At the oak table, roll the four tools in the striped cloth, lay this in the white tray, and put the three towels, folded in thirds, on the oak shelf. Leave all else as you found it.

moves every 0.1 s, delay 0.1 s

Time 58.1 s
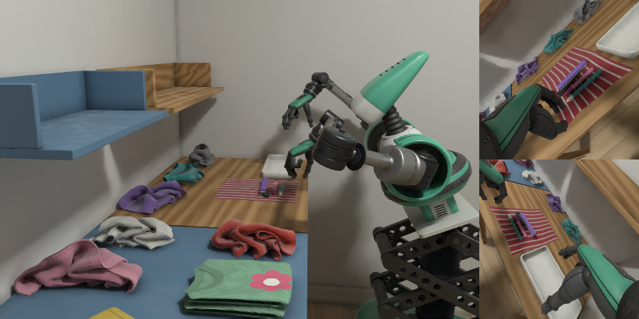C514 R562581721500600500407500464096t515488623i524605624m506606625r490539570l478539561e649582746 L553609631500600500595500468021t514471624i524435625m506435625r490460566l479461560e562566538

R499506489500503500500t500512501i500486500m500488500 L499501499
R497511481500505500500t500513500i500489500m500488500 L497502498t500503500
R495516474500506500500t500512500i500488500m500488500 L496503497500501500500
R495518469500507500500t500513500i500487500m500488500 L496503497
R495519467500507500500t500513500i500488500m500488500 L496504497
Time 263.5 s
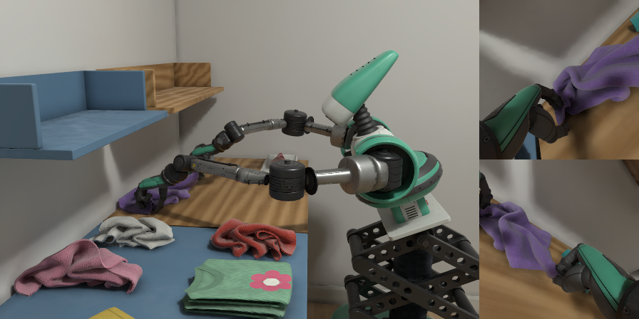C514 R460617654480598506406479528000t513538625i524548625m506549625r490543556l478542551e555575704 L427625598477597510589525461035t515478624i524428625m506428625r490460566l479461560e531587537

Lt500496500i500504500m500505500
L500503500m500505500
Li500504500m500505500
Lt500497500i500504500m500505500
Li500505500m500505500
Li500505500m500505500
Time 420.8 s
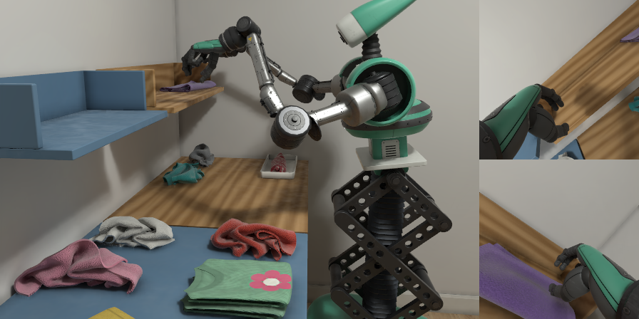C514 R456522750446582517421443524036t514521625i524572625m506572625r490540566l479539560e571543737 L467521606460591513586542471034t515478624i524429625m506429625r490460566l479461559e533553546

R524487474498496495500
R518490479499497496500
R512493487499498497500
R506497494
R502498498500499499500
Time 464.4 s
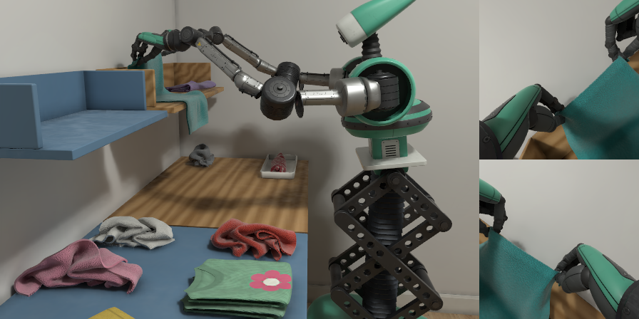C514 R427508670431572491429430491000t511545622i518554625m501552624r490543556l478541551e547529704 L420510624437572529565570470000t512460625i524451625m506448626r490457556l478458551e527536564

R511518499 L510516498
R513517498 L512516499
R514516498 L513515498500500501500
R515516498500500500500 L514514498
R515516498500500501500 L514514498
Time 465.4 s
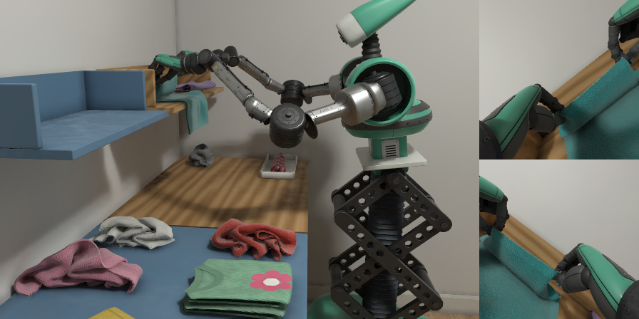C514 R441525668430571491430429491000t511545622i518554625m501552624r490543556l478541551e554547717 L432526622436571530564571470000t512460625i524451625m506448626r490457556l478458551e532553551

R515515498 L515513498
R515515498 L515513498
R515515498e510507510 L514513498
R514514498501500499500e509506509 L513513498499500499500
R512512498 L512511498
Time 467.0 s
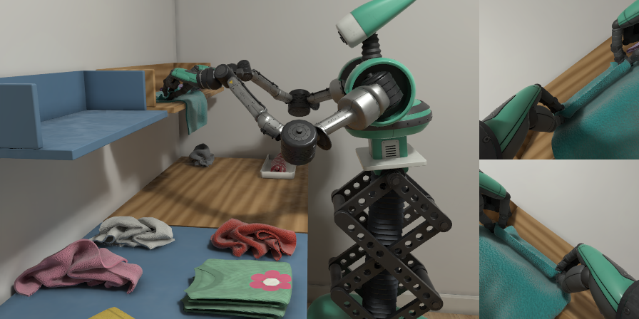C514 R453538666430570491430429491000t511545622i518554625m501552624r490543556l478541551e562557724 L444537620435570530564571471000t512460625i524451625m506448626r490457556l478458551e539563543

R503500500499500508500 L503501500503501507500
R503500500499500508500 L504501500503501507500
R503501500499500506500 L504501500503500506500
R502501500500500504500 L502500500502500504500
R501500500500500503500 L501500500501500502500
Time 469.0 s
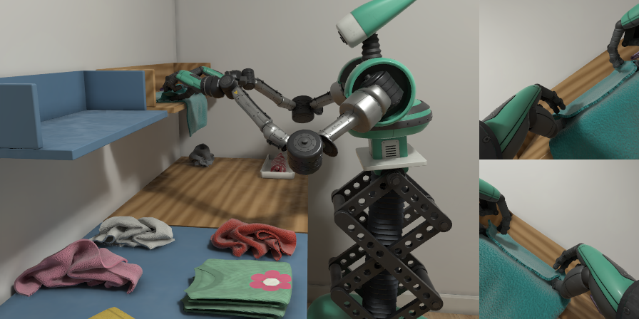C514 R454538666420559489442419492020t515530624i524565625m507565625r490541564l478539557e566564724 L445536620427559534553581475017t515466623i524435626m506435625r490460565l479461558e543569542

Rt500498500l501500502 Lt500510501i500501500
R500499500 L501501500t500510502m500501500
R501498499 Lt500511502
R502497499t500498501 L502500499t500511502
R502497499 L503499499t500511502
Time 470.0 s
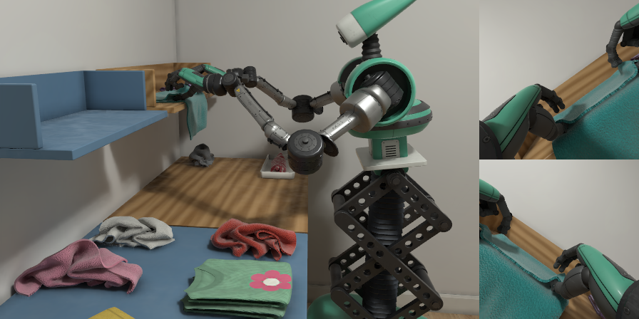C514 R456536665420559490442419492023t515528625i524566625m506566625r490541566l479539559e566563724 L447535620427559534553581475024t515474624i524434625m506434625r490460566l479461559e543569541

R503498499 L503499499t500506501
R502499500 L503499499t500505501
R502498500 Lt500504501
Lt500502501
hold
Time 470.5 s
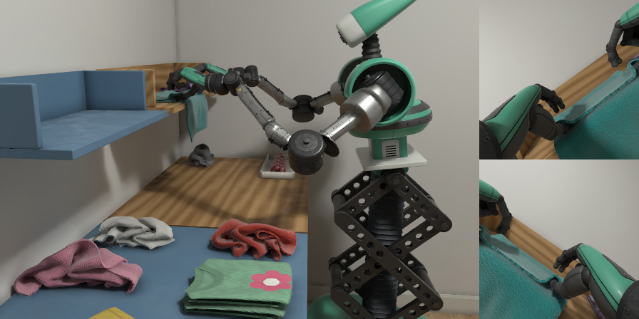C514 R458535665420559490442419492023t515528625i524566625m506566625r490541566l479539559e567563725 L448534620427559534553581475026t515476625i524434625m506434625r490460566l479461559e544569540

Lt500501500
Lt500501500
Lt499500500
hold
L501500500t500499500
Lt500499499
R500500500 L500500500
R499501500500500499500 L499500500500500499500
R499502500500500496500 L498500501499500497500t500499500
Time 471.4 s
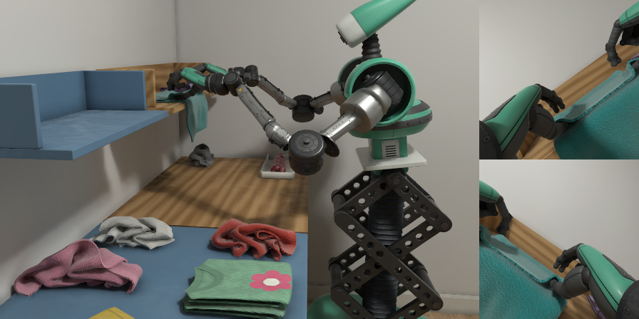C514 R458535665420559489442419492023t515528625i524566625m506566625r490541566l479539559e567563725 L449535620427559534554581475023t515473625i524434625m506434625r490460566l479461559e544569540

R498503500501500494500 L497500501497500495500
R497503500501500492500 L497501501497500493500
R497503500501500491500e494486501 L497502500497500492500
R497504500501500491500 L497501501497500492500
R497504501501500492500 L497501501496500492500
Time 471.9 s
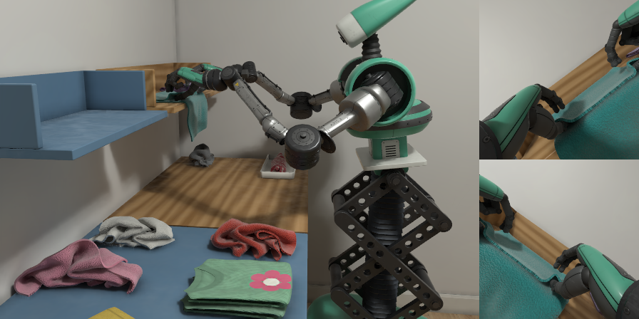C514 R457537665427568490433426492023t515528625i524566625m506566625r490541566l479539559e564559725 L447536620433567531561574472021t515471624i524434625m506434625r490460566l479461559e541565541

R498503500501500494500 L497502501497500494500
R499502500501500496500 L498501500498500497500t500502500
L498501500
L499501500500500499500
Rt500498500 Lt499503501
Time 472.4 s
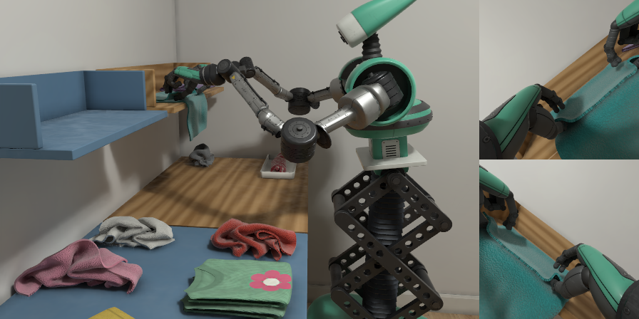C514 R456538665434574491426433490021t515530624i524566625m506566625r490541566l479539559e562555724 L447536620439574528567567469021t516470624i524434625m506434625r490460566l479461559e538561542

Lt499504501
Rt500497500
Lt499505501
hold
Rt500496501 L499501500
R499501500 Lt499506501
R497501500 L498501500
R495501501 L495501501t499506501
R493501501t499496501 L493501501
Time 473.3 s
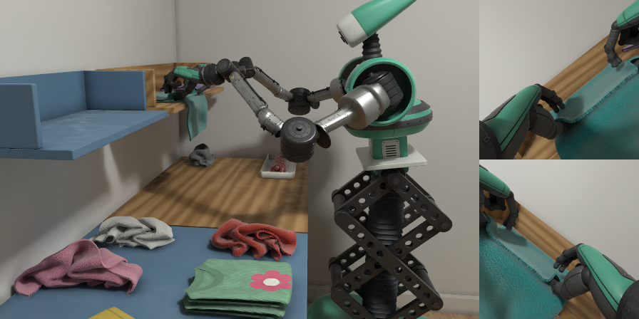C514 R456538665434574491426433490022t515529624i524566625m506566625r490541566l479539559e562555724 L446536620439574528568567469022t515471624i524434625m506434625r490460566l479461559e538561542

R492501501 L492502501
R491501501 L491502501
R490502501 L490502502
R490502501 L489502502
R490502501 L490502502
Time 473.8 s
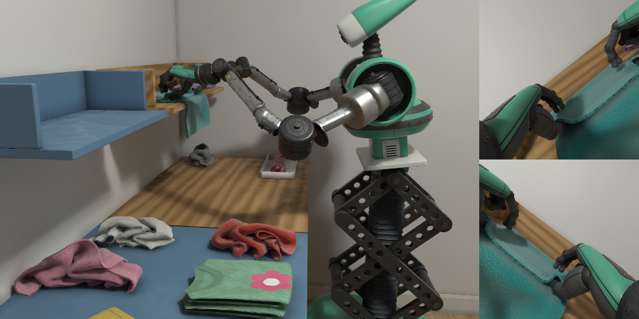C514 R452538666434574491426433490023t515528624i524566625m506566625r490541566l479539559e561555723 L443536621439574528568567469023t515473625i524434625m506434625r490460566l479461559e537560544

R490502502 L490502502
R491502501 L491502502
R492502501 L492501501e498496501
R494501501t500497501 Lt499503500
R495501501 L496502500
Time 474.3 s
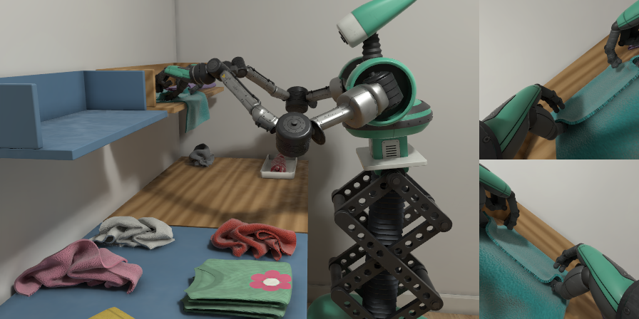C514 R448538667434574491426433490023t515528624i524566625m506566625r490541566l479539559e559554721 L439535621440575528568567469024t515473625i524434625m506434625r490460566l479461559e535558546

L497502500t500502500
Lt500502501
hold
Lt500501501
hold
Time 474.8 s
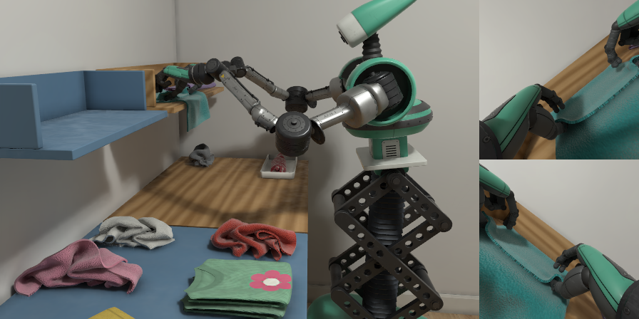C514 R448538667434574491426433490023t515528625i524566625m506566625r490541566l479539559e559554721 L438535621440574528568567469023t515473625i524434625m506434625r490460566l479461559e535558546

hold
hold
Lt500502500
hold
Rt499496501
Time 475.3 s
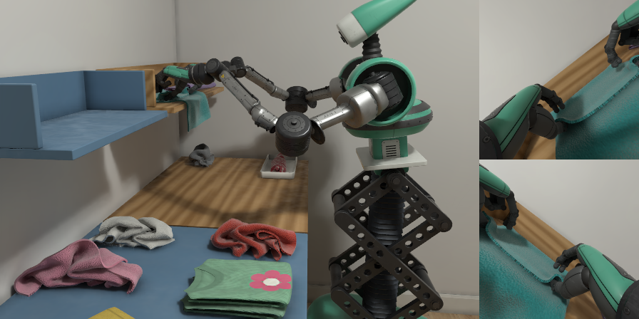C514 R448538667434574492426433490023t515528625i524566625m506566625r490541566l479539559e559554721 L438536621440574528568567469022t515472625i524434625m506434625r490460566l479461559e535558546

hold
hold
Rt500496500
hold
hold
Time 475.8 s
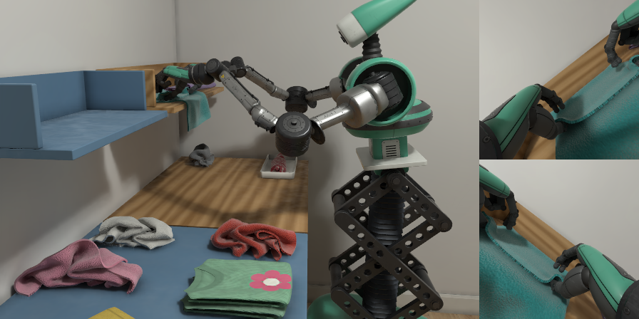C514 R448538667434574491426433490023t515528625i524566625m506566625r490541566l479539559e559554721 L438536621439574528568567469022t515472625i524434625m506434625r490460566l479461559e535558546

Lt499502500
hold
hold
hold
hold
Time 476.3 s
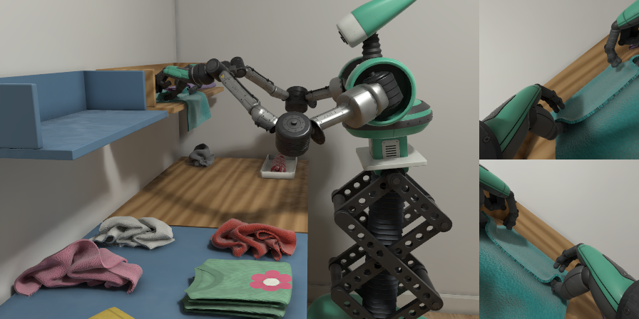C514 R448538667434574491426433490023t515528624i524566625m506566625r490541566l479539559e559554721 L438536621439574528568567469022t515472624i524434625m506434625r490460566l479461559e535558546

Rt499497501
hold
hold
R502497500 L502496500
R506491499 L506490499
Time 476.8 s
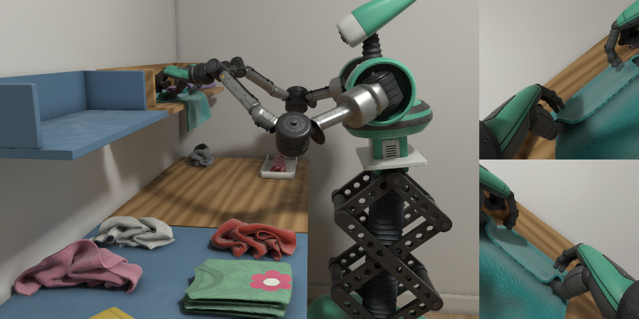C514 R448538667434574491426433490023t515528625i524566625m506566625r490541566l479539559e559554721 L438536621439574528568567469022t515472624i524434625m506434625r490460566l479461559e535558546

R514486498500500501500 L513486498500500502500t500501500
R522484497500500502500t500500499 L521486497501500503500t501499500
R527486497499500504500t501502499 L527489496501499503500
R528489497499501505500e512504513 L528492495501498505500
R527495499500502508500t500502500 L528497494501495508500t500499500
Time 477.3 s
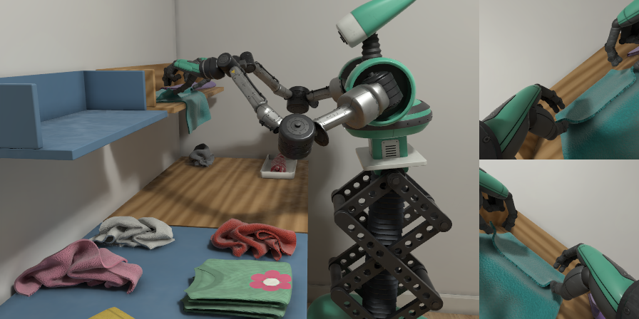C514 R457531665431571491429430491024t515527624i524566625m506566625r490541566l479539559e561554724 L448530620436572528565570470023t515472624i524434625m506434625r490460566l479461559e537559543

R526499501500502510500t500501500 L528501493501493511500
R519501501500502508500 L520502495500494508500
L508500498500497504500
L501500499
L499501500
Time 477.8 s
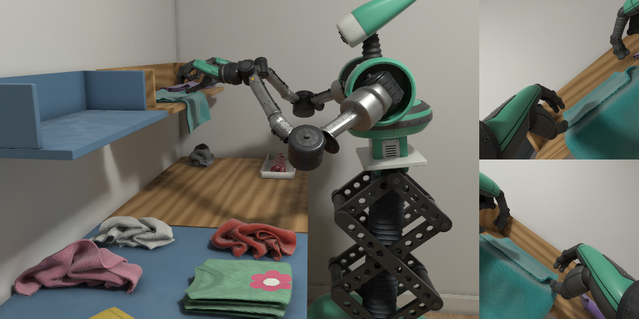C514 R466530666422563493438422493023t515528624i524566625m506566625r490541566l479539559e568559729 L457529617425562523558578476022t515472624i524434625m506434625r490460566l479461559e543566538

hold
hold
hold
hold
hold
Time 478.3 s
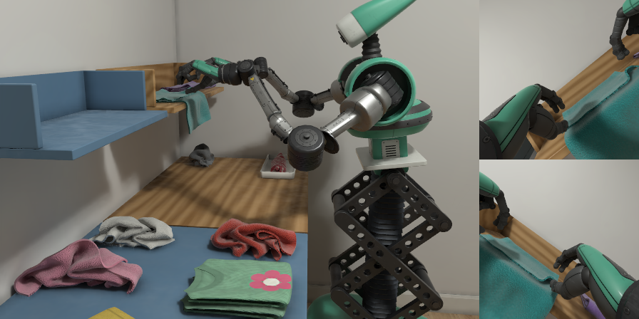C514 R466530665423563493437422493023t515528624i524566625m506566625r490541566l479539559e568559728 L457529617426563523558578476022t515472624i524434625m506434625r490460566l479461559e543566538

R512500501500501506500t500497500i500502500m500502500 L512502496500496506500t500503500i500498500m500498500
R523501502500503511500t500492500i500508500m500508500 L523504493500493511500t500508500i500492500m500492500e515516492
R525506502499503514500t500489500i500511500m500511500 L526508493502492514500t500511500i500489500m500489500e520522492
R521510502499503516500 L522511494503493516500
R516516501499502517500i500504500 L517516495504494516500
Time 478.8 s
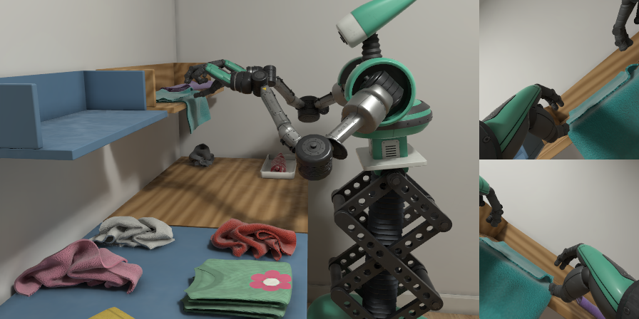C514 R474531666414550495450413495040t515520624i524575625m506575625r490541566l479539559e573564731 L465531614415550517547587483040t515480624i524426625m506425625r490460566l479461559e548571536

R514517501499502517500e526530496 L514518496504495516500
R513518501499502517500e526530493 L513519496504495517500
R514518501499502517500e526530489 L514519496505495517500
R513519501499502518500e526530486 L514519496505495517500
R513518501499502518500e524526485 L512518496504496517500
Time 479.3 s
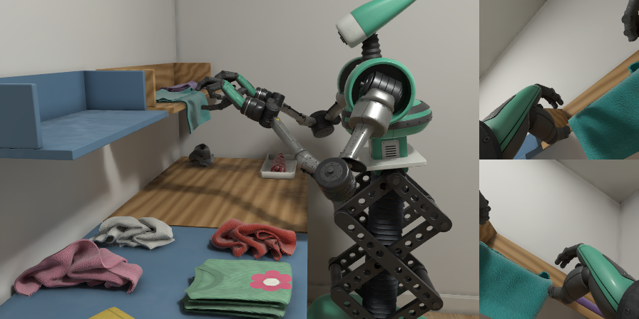C514 R481539667402522497478402498045t515517624i524577625m506577625r490541566l479539559e587580728 L471539611403521511521598494045t515483624i524423625m506423625r490460566l479461559e563587537

R511518501499501517500e519519488 L510519498504499516500
R508518500499500516500e512511492 L508519499504502515500
R505519499499499515500 L505519501504506514500
R503518499499497515500 L503519502504510514500
R502518499499496514500 L502519502504511513500
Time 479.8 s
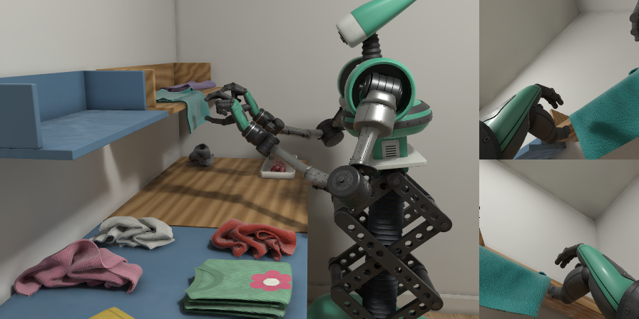C514 R486548667400493497507400501045t515517624i524577625m506577625r490541566l479539559e596589723 L476548611401493515493600502045t515483624i524423625m506423625r490460566l479461559e573592537

R502518500499496514500 L502519502504512513500
R502518500499497514500 L502518502504512513500
R502517499499497514500 L502518502503512513500
R502516499500497512500 L502516502503510511500
R502512499500498509500 L501513502502508509500
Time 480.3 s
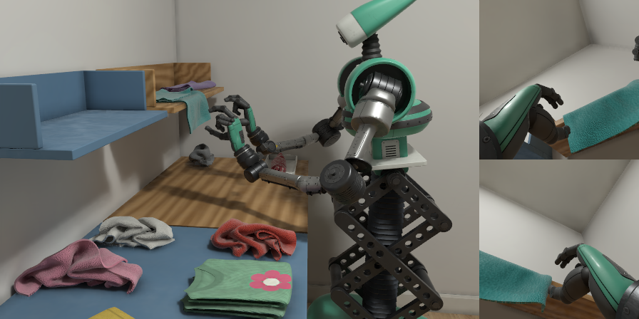C514 R487557666406468491531405504045t515517624i524577625m506577625r490541566l479539559e591588721 L477557612411469533471595512045t515483624i524423625m506423625r490460566l479461559e567588535

R501507500500499505500 L501506501501505505500
hold
L501500500
hold
R500500500 L499501500
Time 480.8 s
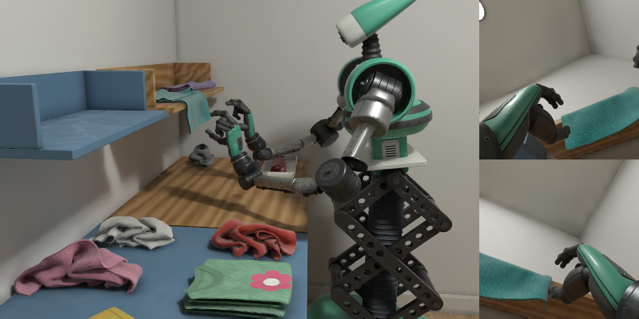C514 R488559666408463490537407504045t515517624i524577625m506577625r490541566l479539559e589588719 L478559613415463538466593515045t515483624i524423625m506423625r490460566l479461559e565587536

R497503499499500502500 L496504501501500502500
R494507498499500505500 L494508502502500505500
R492510497499500507500 L492512504503500506500
R491511498499500508500 L491513504503500507500
R490510498500500507500 L490512504503500506500
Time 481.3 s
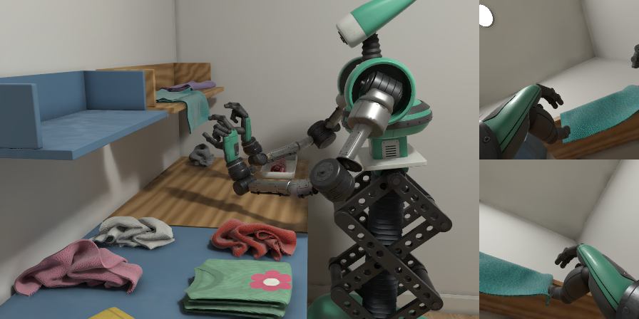C514 R486562665410457490543410505045t515517624i524577625m506577625r490541566l479539559e585589716 L475562614418457537461590517045t515483624i524423625m506423625r490460566l479461559e562588541

R489506498500500505500 L489509504502500505500
R487503499 L487504503
R485501500 L485501503
R484500501500500500500 L484500503
R484499501 L484499503
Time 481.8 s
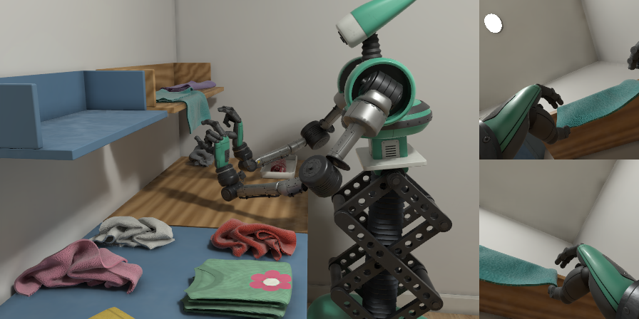C514 R478565665414450490550413506045t515517624i524577625m506577625r490541566l479539559e578588708 L468566616421450535454586520045t515483624i524423625m506423625r490460566l479461559e556588551

R485497501 L485498502
R486495501 L486495502
R489492501 L489492502
R492491501 L492491501
L496494500
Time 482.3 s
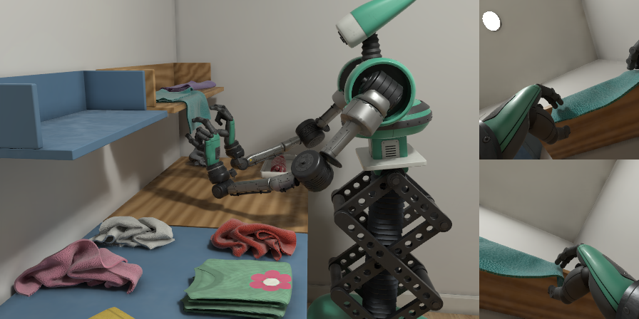C514 R471562665414450490550413506045t515517624i524577625m506577625r490541566l479539559e572586704 L461564617421450535454587520045t515483624i524423625m506423625r490460566l479461559e551586557

R499498500
L500500500
hold
Rt500504500i500497500m500497500 Lt500496500i500503500m500503500
Rt500506500i500495500m500495500 Lt500494500i500505500m500505500
R500499500i500495500m500495500 Lt500494500i500505500
Rt500504500i500495500m500495500 Lt500495500i500505500m500505500
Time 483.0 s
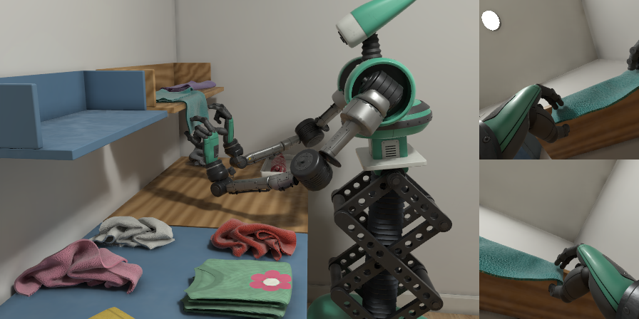C514 R470561666414450490550413506037t515521624i524573625m506573625r490541566l479539559e571585704 L460563617421450535454587520037t515479624i524427625m506426625r490460566l479461559e550585557

Rt500504500i500495500m500495500 Lt500496500i500505500m500505500
Ri500495500m500495500 Lt500496500i500505500m500505500
Rt500504500i500495500m500495500 L500499500t500496500i500505500m500505500
Rt500504500i500495500m500495500 Lt500496500i500505500m500505500
Rt500504500i500495500m500495500 Lt500496500i500505500m500505500
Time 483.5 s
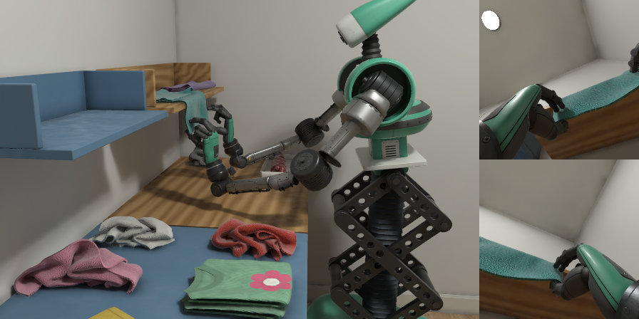C514 R470561666414450490550413506026t515526624i524566625m506567625r490541566l479539559e571585704 L460563617421450535454587520025t515473624i524433626m506433625r490460566l479461559e550585557

Rt500504500i500495500m500495500 Lt500496500i500506500m500505500
Rt500504500i500495500m500495500 Lt500496500i500506500m500505500
Rt500504500i500495500m500495500 Lt500495500i500506500m500505500
Rt500504500i500494500m500495500 Lt500495500i500506500m500505500
Rt500505500i500494500m500495500 Lt500495500i500506500m500505500
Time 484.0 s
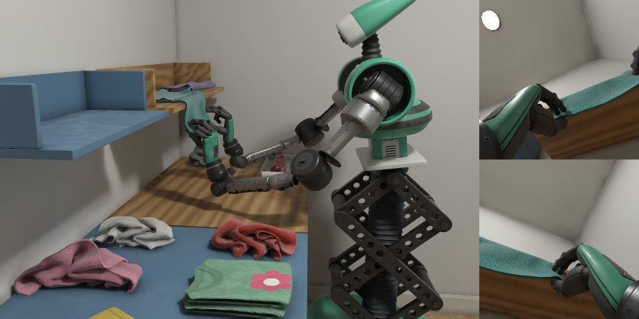C514 R470561666414450490550413506011t515532624i524558626m506558625r490541566l479539559e571585704 L460563617421450535454587520009t515466625i524443626m506442625r490460566l479461559e550585557

Rt500505500i500494500m500495500 Lt500495500i500506500m500505500
Rt500505500i500494500m500494500 Lt499495500i500507499m500505500
Rt500505500i500494499m500494500 Lt499494499i499507498m500506499
Rt500506499i499494498m500494499 Lt499495499m500507499
Rt500504499i499496499m500497499 Lt500496499i498504499m500508499
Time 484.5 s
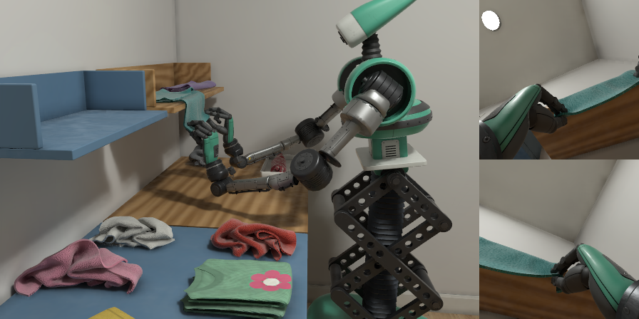C514 R470561666414450490550413506001t515536625i525551626m507552627r490541566l479539559e571585704 L460563617421450535454587520002t515464626i525448626m506446627r490460566l479461559e550585557

Rt501517494i497490496m499491495r500500499l500500499 Lt501483495i497509497m499508496r500500499l500500499
Rt503529487i495484493m498486491r500500497l500500497 Lt503469487i495516493m498513491r500500497l501499498
Rt505538481i493480491m497482489 Lt505458479i493520490m498518487l501499497
Rm497482489r500500497l501501497 Li492519491r500500497
Rt507537481i498478490r500500497l501501498 Lt504463481i491517492m502513492r500500497l500500498
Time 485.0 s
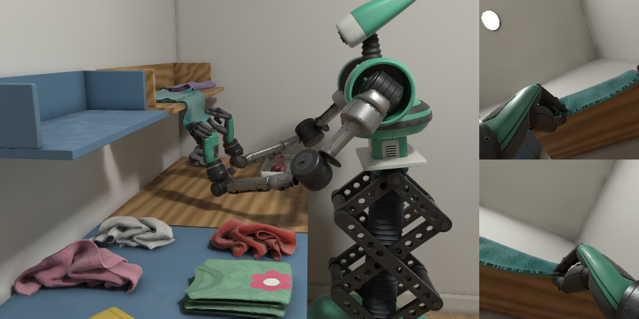C514 R470561666414450490550413506000t513537625i521551626m506550626r490541563l479539557e571585704 L460563617421450535454587520000t515460625i526451625m504452624r490460563l479460557e550585557

R500499500i495480490l501501498 L500499500m500514491r500500497l500500498
R500498500r500500497l500500498 L500498500i493519491r500500497l500500498
R499497500i494482491l500500498 L500497500r500500497l500499498
Rr500501497l500500498 L499497500l500499498
R499498500l500501498 Lm499515491r500499497l500499498
